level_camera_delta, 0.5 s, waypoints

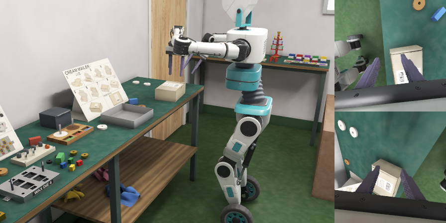R 157 547 2356, -53 83 -17, 83 47 -30, 60. L 59 503 2059, -3 100 1, -94 -4 34, 60. Base. Camera 696, 0 34 94, 100 -1 0

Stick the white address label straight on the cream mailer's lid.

done
